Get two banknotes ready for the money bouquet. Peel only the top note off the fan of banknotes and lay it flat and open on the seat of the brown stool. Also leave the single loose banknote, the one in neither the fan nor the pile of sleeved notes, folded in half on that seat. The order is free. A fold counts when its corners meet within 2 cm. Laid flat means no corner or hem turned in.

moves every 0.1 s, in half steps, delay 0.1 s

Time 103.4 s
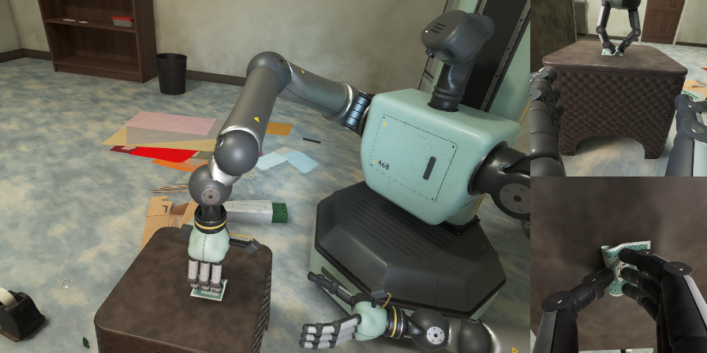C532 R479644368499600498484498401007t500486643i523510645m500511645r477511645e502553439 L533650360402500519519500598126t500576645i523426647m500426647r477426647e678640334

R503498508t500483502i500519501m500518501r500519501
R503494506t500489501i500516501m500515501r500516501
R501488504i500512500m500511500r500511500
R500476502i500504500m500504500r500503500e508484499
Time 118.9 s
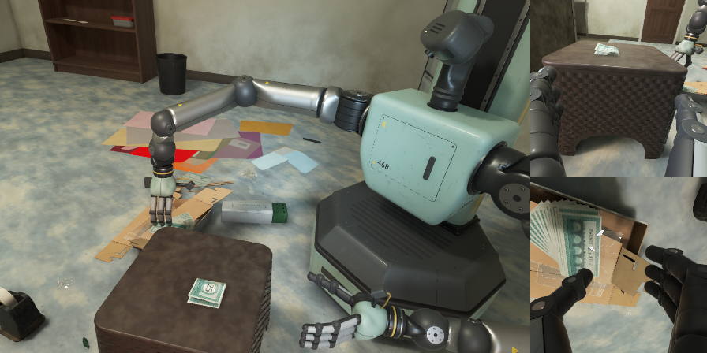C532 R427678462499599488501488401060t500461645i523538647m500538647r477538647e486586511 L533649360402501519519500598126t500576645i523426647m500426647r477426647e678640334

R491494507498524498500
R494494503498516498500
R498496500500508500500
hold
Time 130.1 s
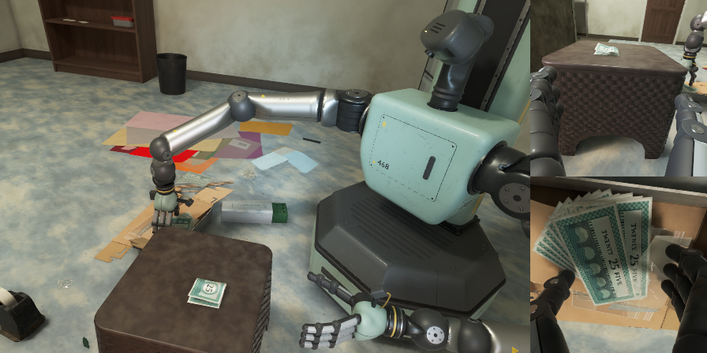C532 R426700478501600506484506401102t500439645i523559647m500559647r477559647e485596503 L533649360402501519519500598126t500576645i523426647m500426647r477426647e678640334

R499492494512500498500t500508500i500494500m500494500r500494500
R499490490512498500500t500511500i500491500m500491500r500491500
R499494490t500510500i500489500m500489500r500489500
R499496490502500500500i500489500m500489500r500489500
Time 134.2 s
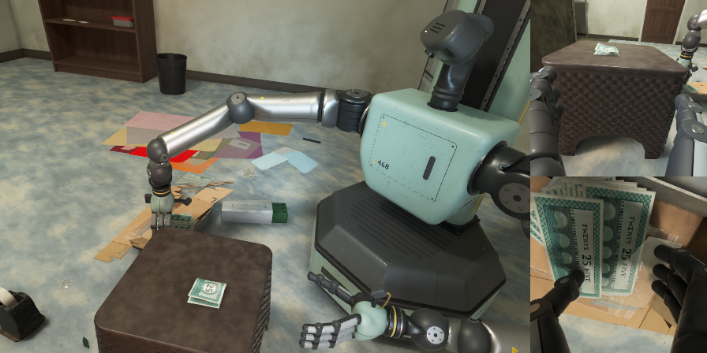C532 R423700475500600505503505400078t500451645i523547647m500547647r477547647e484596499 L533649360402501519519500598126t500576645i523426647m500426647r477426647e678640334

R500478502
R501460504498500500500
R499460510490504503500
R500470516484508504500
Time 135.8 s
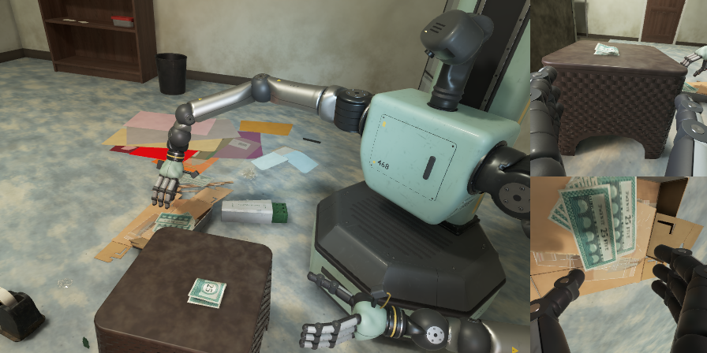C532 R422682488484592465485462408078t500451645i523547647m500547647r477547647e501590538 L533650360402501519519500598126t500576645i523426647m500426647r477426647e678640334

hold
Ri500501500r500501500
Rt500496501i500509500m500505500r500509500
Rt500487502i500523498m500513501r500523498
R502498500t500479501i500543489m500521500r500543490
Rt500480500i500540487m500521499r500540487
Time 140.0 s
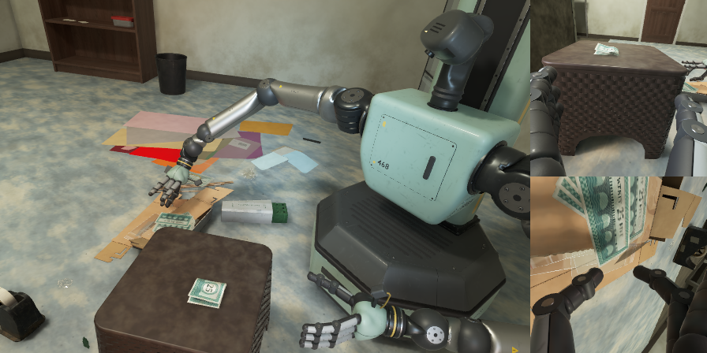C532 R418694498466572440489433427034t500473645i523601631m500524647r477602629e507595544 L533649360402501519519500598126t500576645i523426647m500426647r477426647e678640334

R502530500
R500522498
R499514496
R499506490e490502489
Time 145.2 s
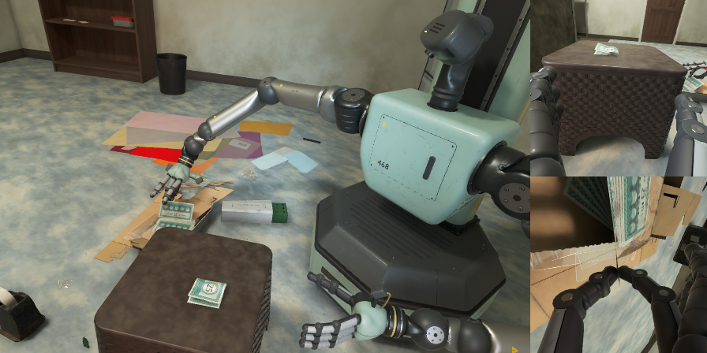C532 R418691501466572440489433427000t500491646i523578645m500506648r477586642e508594546 L533649360402501519519500598126t500576645i523426647m500426647r477426647e678640334

R501422508
R501418506
R501426504
R501442504
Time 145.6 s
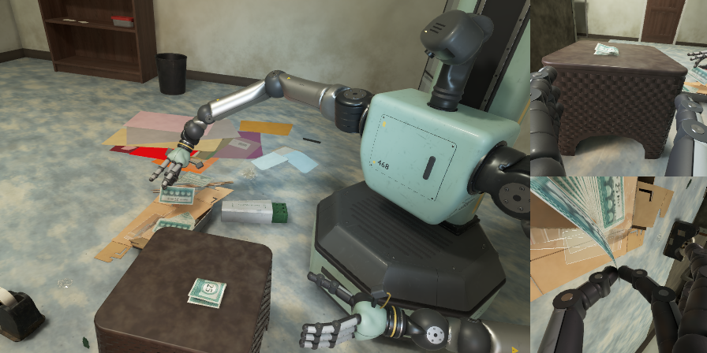C532 R418674502465572440489433426000t500491646i523578645m500506648r477586642e514589551 L533649360402501519519500598126t500576645i523426647m500426647r477426647e678640334

R501462504
hold
hold
hold
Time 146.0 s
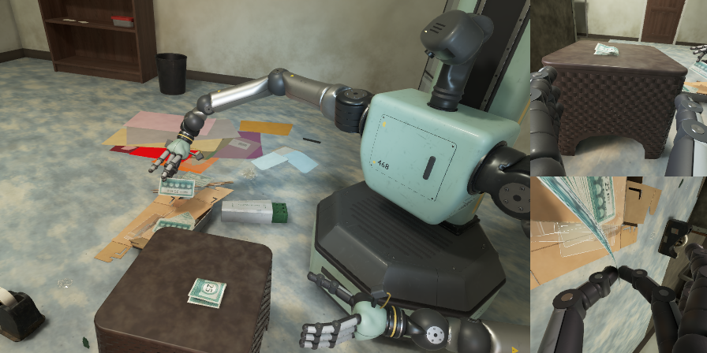C532 R419668503466572440489433426000t500491646i523578645m500506648r477586642e517587553 L533649360402501519519500598126t500576645i523426647m500426647r477426647e678640334

R500496500
hold
hold
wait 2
R505474477
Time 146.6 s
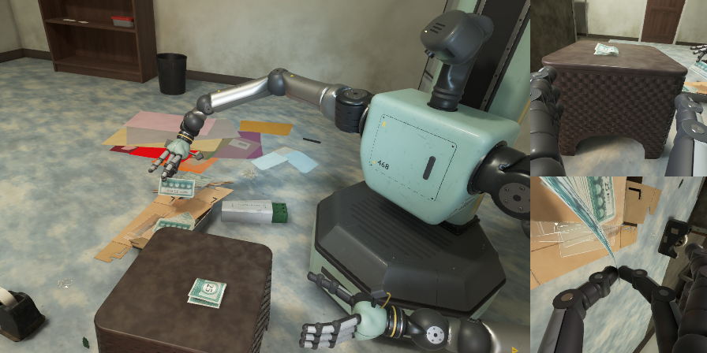C532 R418668503466572440489433426000t500491646i523578645m500506648r477586642e516587553 L533649360402501519519500598126t500576645i523426647m500426647r477426647e678640334

R509450454
R511434440
R512428433
R512424430
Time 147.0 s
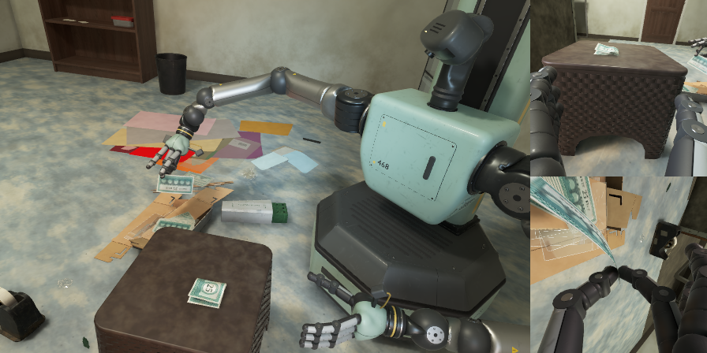C532 R421656491466572440489433426000t500491646i523578645m500506648r477586642e518586555 L533650360402501519519500598126t500576645i523426647m500426647r477426647e678640334

R512422430
R512424430
R513424427
R515428425
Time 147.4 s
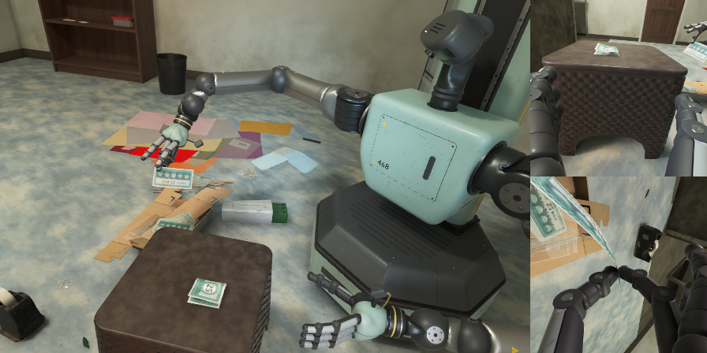C532 R423639475466572440489433426000t500491646i523578645m500506648r477586642e516585553 L533650360402501519519500598126t500576645i523426647m500426647r477426647e678640334

R515434423
R516440417
R515446413
R517454409498500498500e464490463
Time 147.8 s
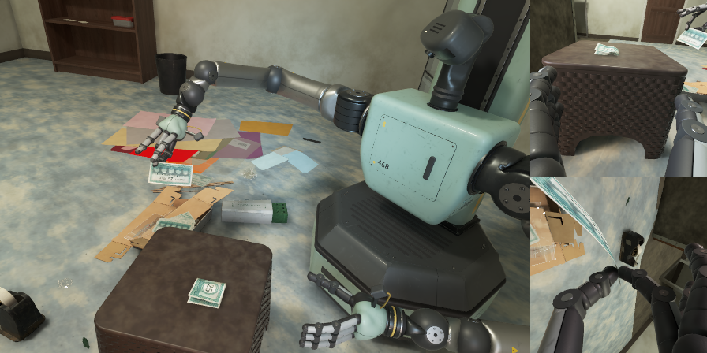C532 R426627460466572440489433426000t500491646i523578645m500506648r477586642e511584549 L533649360402501519519500598126t500576645i523426647m500426647r477426647e678640334

R518464406e464486461
R518474402496500501500
R518482400
R518490402496500499500
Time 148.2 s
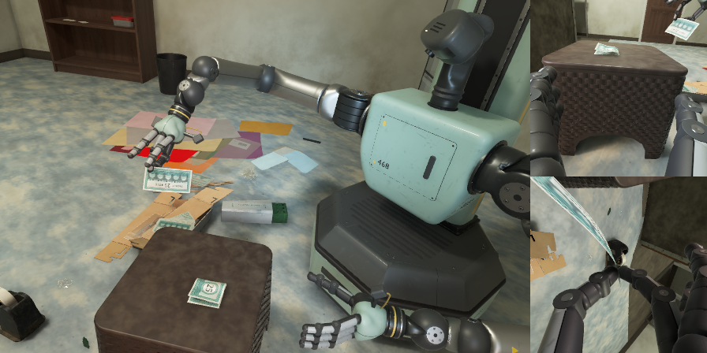C532 R430621439466571438488432428000t500491646i523578645m500506648r477586642e503582540 L533650360402501519519500598126t500576645i523426647m500426647r477426647e678640334

R520496400496498499500
R518502400
R517502398496500501500e465496439
R520502400e469492438
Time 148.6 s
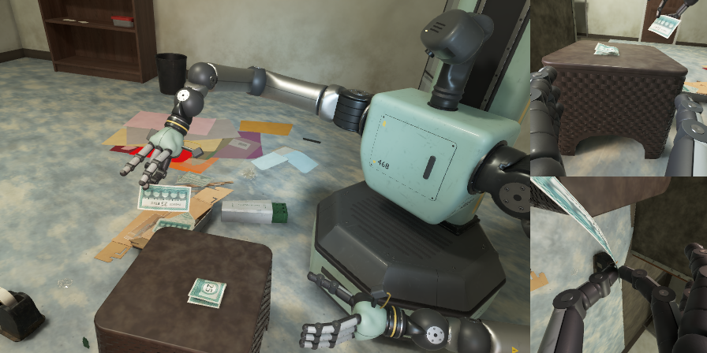C532 R434620416467570437488430429000t500491646i523578645m500506648r477587642e494582528 L533650360402501519519500598126t500576645i523426647m500426647r477426647e678640334

R518502402496500501500
R517502398496500499500
R518504400496500499500
R518504406496498501500
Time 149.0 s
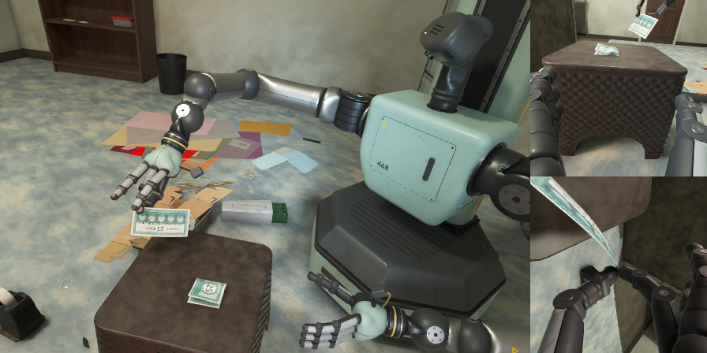C532 R437621394468569435487429431000t500491646i523578645m500506648r477587642e487581513 L533649360402501519519500598126t500576645i523426647m500426647r477426647e678641333

R517502413
R514500429496500501500
R509500450
R504500475
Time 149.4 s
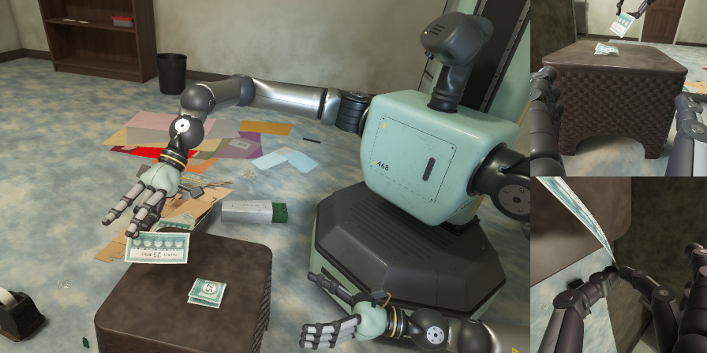C532 R441622377468567433488427433000t500491646i523578645m500506648r477587642e483581498 L533650360402501519519500598126t500576645i523426647m500426647r477426647e678641334

hold
hold
hold
hold
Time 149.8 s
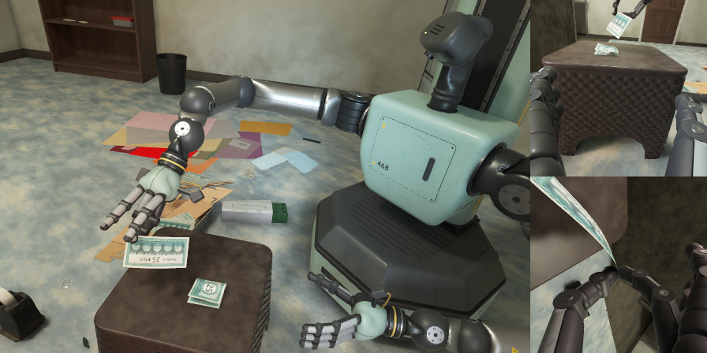C532 R441622375468567433488427433000t500491646i523578645m500506648r477587642e483582495 L533649360402501519519500598126t500576645i523426647m500426647r477426647e678641334

hold
hold
R502498500
hold
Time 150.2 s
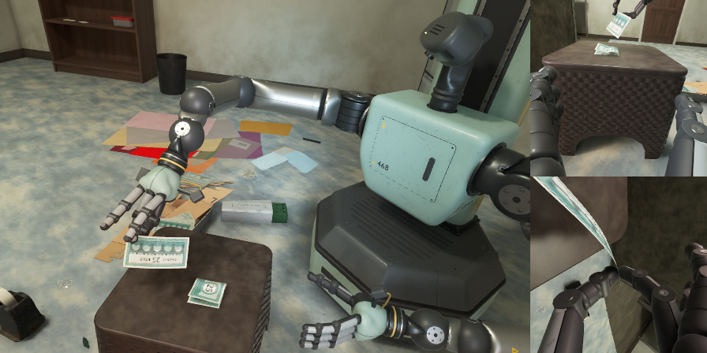C532 R441622375468567433488427433000t500491646i523578645m500506648r477587642e483582495 L533650360402501519519500598126t500576645i523426647m500426647r477426647e678641334

hold
R500520500e500502502
R500542502
R501546508
R504540512
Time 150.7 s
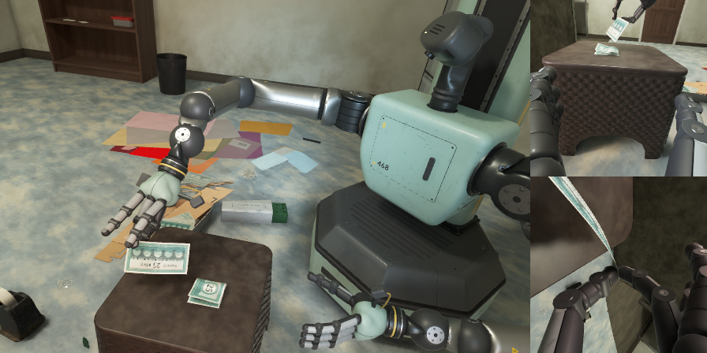C532 R441627375468567433488427433000t500491646i523578645m500506648r477587642e483583496 L533649360402501519519500598126t500576645i523426647m500426647r477426647e678641334

R505530518
R506522525
R506516529
R506516529
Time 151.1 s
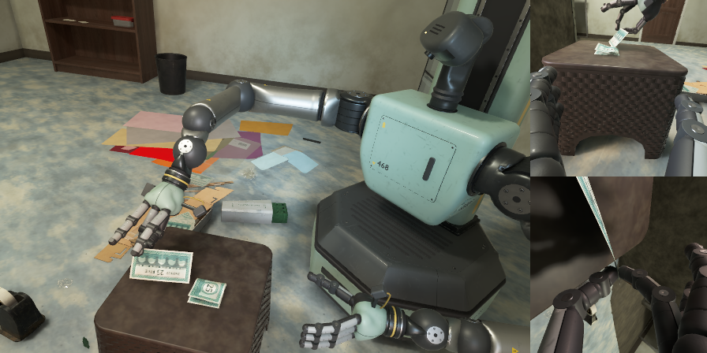C532 R442634379468567433488427433000t500491646i523578645m500506648r477587642e484587500 L533650360402501519519500598126t500576645i523426647m500426647r477426647e678641334

R507516531
R507516531
R506514529
R506514527
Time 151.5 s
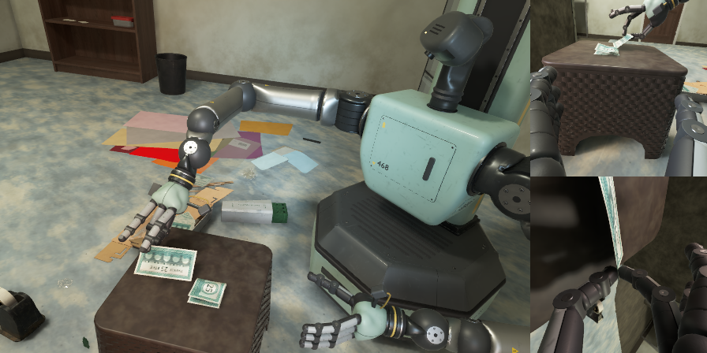C532 R443638385468567433488427433000t500491646i523578645m500506648r477587642e485588507 L533649360402501519519500598126t500576645i523426647m500426647r477426647e678641334

R505508518
hold
R500498500
hold
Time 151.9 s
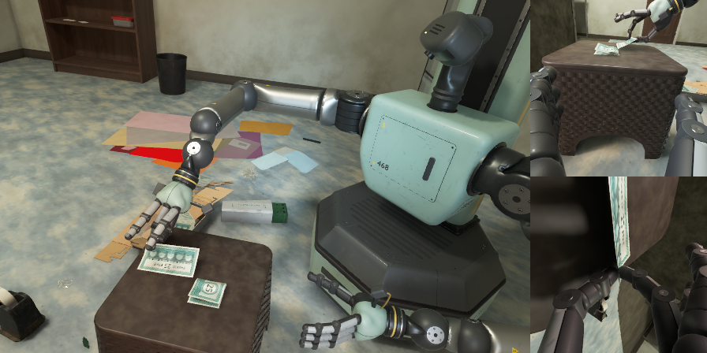C532 R444641389468567433488427433000t500491646i523578645m500506648r477587642e486589510 L533650360402501519519500598126t500576645i523426647m500426647r477426647e678641334

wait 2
Rt500507496i500502499m500487493r500504497
R500496500t500488500i500511494m500508499
Rt500470500i500517490m500533499r500510493
Rt500464500i500519488m500542499r500516487
Rt500468499i500516489
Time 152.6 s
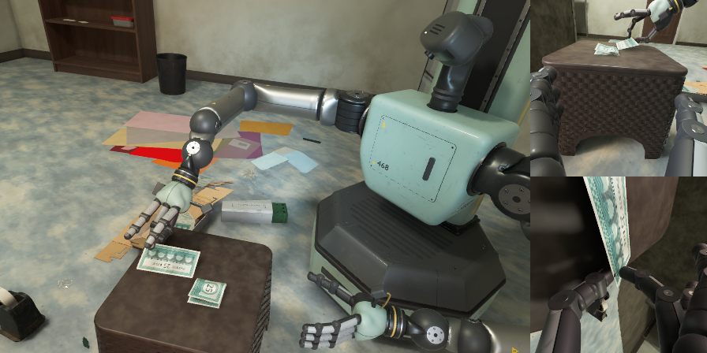C532 R444640389468567433488427433014t500482646i523587640m500514648r477588641e486589510 L533649360402501519519500598126t500576645i523426647m500426647r477426647e678641334

Rt500472498r500509492
Rt500472498
Rt500471498
Rt500470498
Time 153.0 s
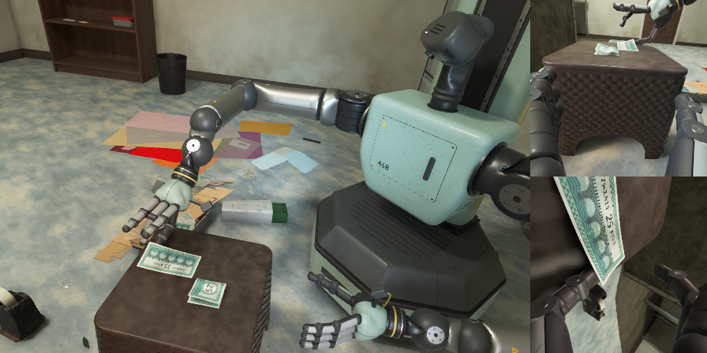C532 R444638388468566432488426434064t500465644i523603629m500547647r477598633e486589510 L533649360402500519519500598126t500576645i523426647m500426647r477426647e678641334

Rt500469497
R503520508t500468497
Rt500467497
Rt500466496
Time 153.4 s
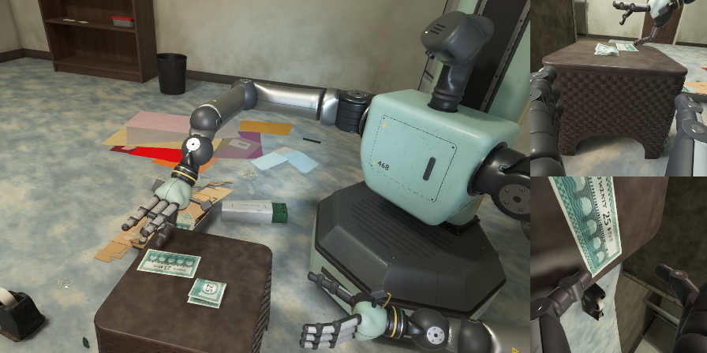C532 R444637388467565432488426434071t500459643i523603629m500548647r477598633e486589510 L533649360402500519519500598126t500576645i523426647m500426647r477426647e678641334

Rt500465496
Rt500465495
R503526510t500464495
Rt500464494
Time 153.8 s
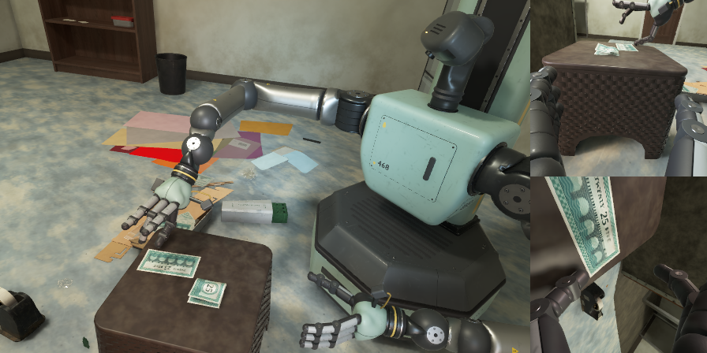C532 R444636388467565432489425434074t500456644i523603629m500548647r477598633e486589510 L533649360402500519519500598126t500576645i523426647m500426647r477426647e678641334

R503528510t500463493
R505528521t500464493
R508526541t500464493
R510524553
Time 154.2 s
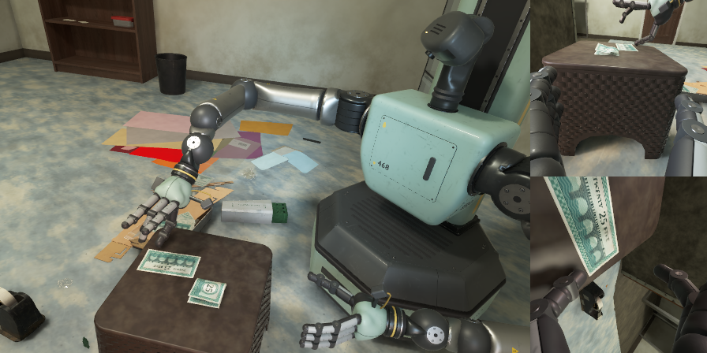C532 R444636388467565432489425434077t500453644i523603629m500548647r477598633e486588511 L533649360402500519519500598126t500576645i523426647m500426647r477426647e678641334

R512524557
R512516551508500497500
R508504543511498494500t500470494e507482519
R507484531517496491500t500473494
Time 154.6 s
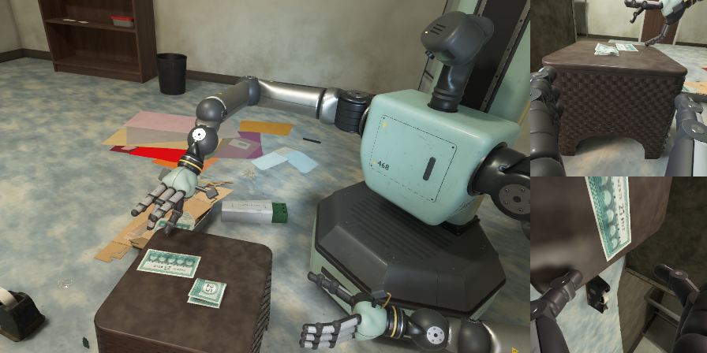C532 R446634399468567433488427432086t500445644i523603629m500548647r477598633e490586519 L533649360402500519519500598126t500576645i523426647m500426647r477426647e678641334

R504460524523496489500t500480495
R502438516527496488500t500492497
R502422514529496488500t500518504
R504420512530494487500t500524505e490418435
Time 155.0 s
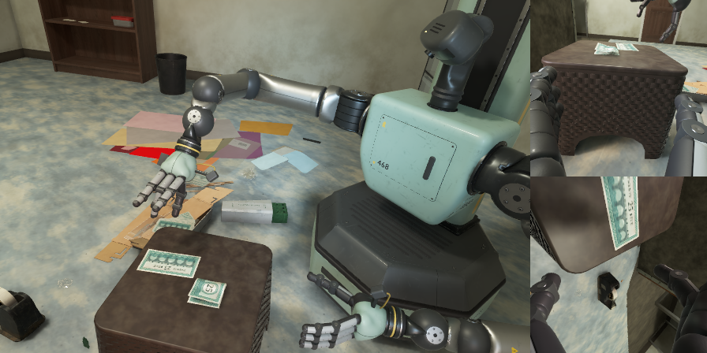C532 R446625404476580445485441421106t500425640i523603629m500548647r477598633e487576511 L533649360402501519519500598126t500576645i523426647m500426647r477426647e678640334

R504426512529494488500t500522504e498408432
R501434510525498490500t500513502e507412440
R501452508519498491500t500507501e511430452
R501468506511498494500e509454468
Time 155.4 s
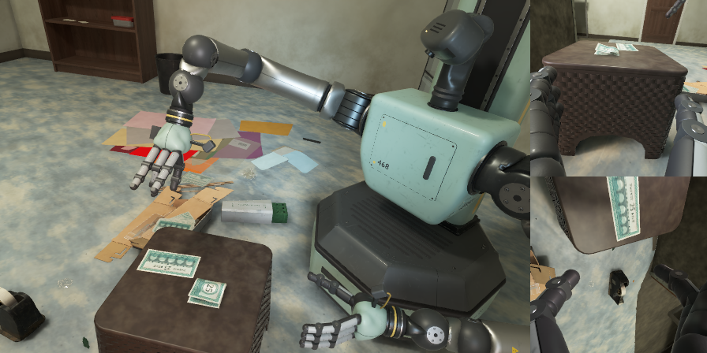C532 R447612406484590460484457411084t500446644i523603629m500548646r477598633e487562501 L533650360402501519519500598126t500576645i523426647m500426647r477426647e678640334

R500486502
hold
hold
hold
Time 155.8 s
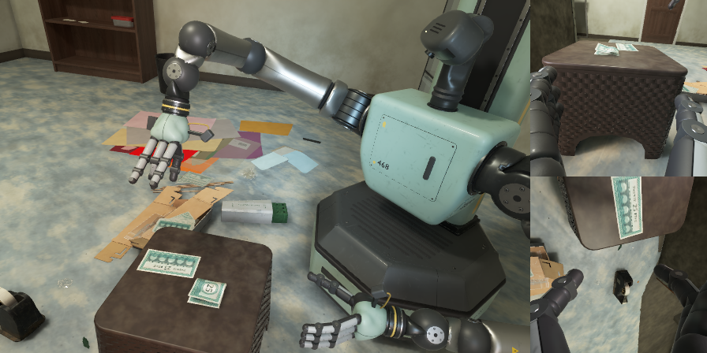C532 R447608407487592464483462409081t500450645i523603629m500548646r477598633e489556497 L533649360402501519519500598126t500576645i523426647m500426647r477426647e678640334

hold
R500500502
hold
hold
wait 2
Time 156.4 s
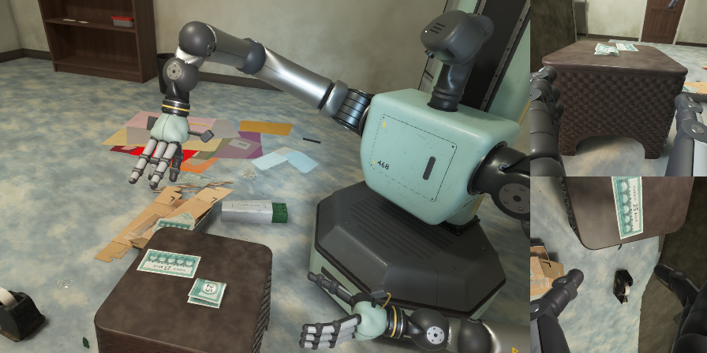C532 R447608407487592464483462409081t500450645i523603629m500548646r477598633e488556497 L533649360402501519519500598126t500576645i523426647m500426647r477426647e678640334

hold
hold
hold
hold
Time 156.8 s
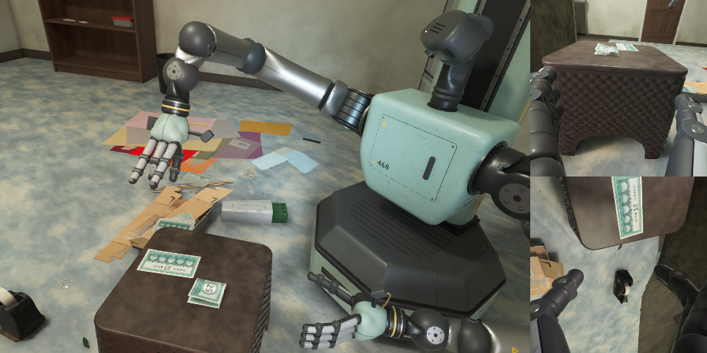C532 R447608407487592464483462409081t500450645i523603629m500548646r477598633e488556497 L533649360402501519519500598126t500576645i523426647m500426647r477426647e678640334

done
